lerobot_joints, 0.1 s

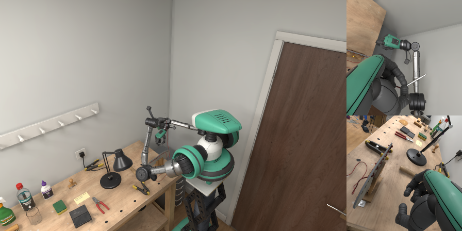R joints 56 20 -49 58 90 -80 -60, 526 -62 174, -16 10 -98, 10 99 9, 7, tips 18 32 107, 18 63 108, 7 44 74, -10 40 66, -22 39 60. L joints 51 29 -12 126 84 -94 124, 368 28 556, -15 -98 -14, -71 1 70, 0, tips 17 -38 106, 19 -51 108, 7 -45 63, -10 -43 56, -22 -41 51. Torso joints 455. Base. Camera -566 968 1406, 58 -62 -52, -72 -70 3
{"right_j1.pos": 55.8, "right_j2.pos": 20.5, "right_j3.pos": -49.2, "right_j4.pos": 57.6, "right_j5.pos": 90.3, "right_j6.pos": -79.7, "right_j7.pos": -60.0, "right_grip.pos": 7, "right_thumb_x.pos": 17.5, "right_thumb_y.pos": 31.7, "right_thumb_z.pos": 106.5, "right_index_x.pos": 17.9, "right_index_y.pos": 62.8, "right_index_z.pos": 108.2, "right_middle_x.pos": 6.7, "right_middle_y.pos": 43.7, "right_middle_z.pos": 73.6, "right_ring_x.pos": -10.0, "right_ring_y.pos": 40.4, "right_ring_z.pos": 66.3, "right_little_x.pos": -21.6, "right_little_y.pos": 38.8, "right_little_z.pos": 59.8, "left_j1.pos": 50.6, "left_j2.pos": 29.0, "left_j3.pos": -12.2, "left_j4.pos": 126.0, "left_j5.pos": 84.4, "left_j6.pos": -94.5, "left_j7.pos": 124.1, "left_grip.pos": 0, "left_thumb_x.pos": 17.4, "left_thumb_y.pos": -38.4, "left_thumb_z.pos": 106.4, "left_index_x.pos": 19.1, "left_index_y.pos": -51.0, "left_index_z.pos": 108.5, "left_middle_x.pos": 6.9, "left_middle_y.pos": -44.9, "left_middle_z.pos": 63.4, "left_ring_x.pos": -9.8, "left_ring_y.pos": -43.2, "left_ring_z.pos": 56.3, "left_little_x.pos": -22.2, "left_little_y.pos": -41.5, "left_little_z.pos": 51.1, "t1.pos": 454.9, "forward.pos": 0.0, "left.pos": 0.0, "turn_left.pos": 0.0}

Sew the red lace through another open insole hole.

{"right_j1.pos": 55.8, "right_j2.pos": 20.5, "right_j3.pos": -49.2, "right_j4.pos": 57.7, "right_j5.pos": 90.3, "right_j6.pos": -79.8, "right_j7.pos": -59.9, "right_grip.pos": 7, "right_thumb_x.pos": 17.5, "right_thumb_y.pos": 31.1, "right_thumb_z.pos": 106.5, "right_index_x.pos": 17.9, "right_index_y.pos": 62.8, "right_index_z.pos": 108.2, "right_middle_x.pos": 6.7, "right_middle_y.pos": 43.7, "right_middle_z.pos": 73.8, "right_ring_x.pos": -10.0, "right_ring_y.pos": 40.5, "right_ring_z.pos": 65.6, "right_little_x.pos": -21.3, "right_little_y.pos": 38.8, "right_little_z.pos": 59.8, "left_j1.pos": 45.4, "left_j2.pos": 31.0, "left_j3.pos": -15.6, "left_j4.pos": 128.5, "left_j5.pos": 83.3, "left_j6.pos": -95.9, "left_j7.pos": 126.3, "left_grip.pos": 0, "left_thumb_x.pos": 20.4, "left_thumb_y.pos": -55.3, "left_thumb_z.pos": 95.4, "left_index_x.pos": 23.2, "left_index_y.pos": -35.1, "left_index_z.pos": 95.5, "left_middle_x.pos": 6.8, "left_middle_y.pos": -44.9, "left_middle_z.pos": 63.4, "left_ring_x.pos": -9.9, "left_ring_y.pos": -43.2, "left_ring_z.pos": 56.8, "left_little_x.pos": -21.9, "left_little_y.pos": -41.5, "left_little_z.pos": 51.0, "t1.pos": 454.7, "forward.pos": -0.1, "left.pos": 0.1, "turn_left.pos": 0.0}
